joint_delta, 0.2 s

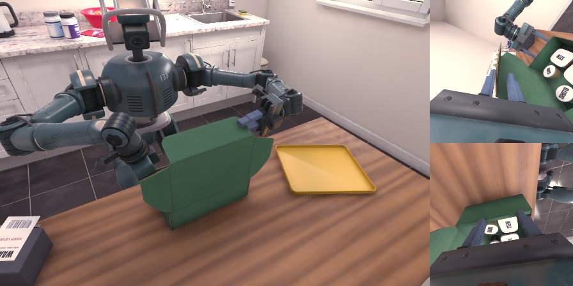R joints 100 38 -83 87 -73 91 -38, 503 -135 940, 1 27 -96, -100 0 0, 70. L joints 92 45 -78 75 -14 54 29, 572 96 1097, 13 -99 -3, -20 0 -98, 25. Torso joints 246. Base. Camera 1010 -261 1473, -67 42 -61, 51 86 3

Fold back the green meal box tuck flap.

R496501496505494495499501 L500506503485498527491500 B500500500
